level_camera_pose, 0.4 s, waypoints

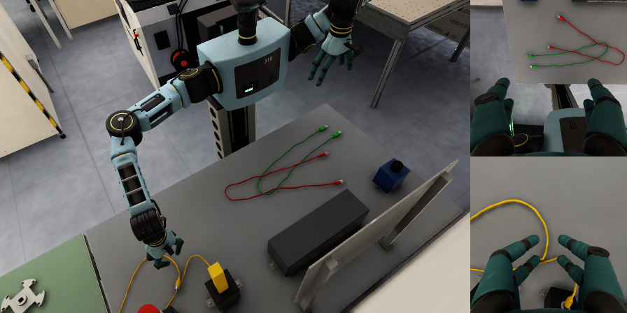R -270 907 323, 0 100 0, 64 0 77, 27, tips 19 -21 131, 19 22 131, -19 22 131, -19 -22 131. L 271 600 795, 0 100 0, -84 0 -54, 112, tips 19 66 131, 19 -66 131, -19 -66 131, -19 66 131. Base. Camera 966, -5 79 61, 100 6 0
R433727331500600500564500577027t500500500i500500500m500500500r500500500 L568650449500600500416500446112t500500500i500500500m500500500r500500500 B500500500

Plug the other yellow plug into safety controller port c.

R432738330500600500558500581028
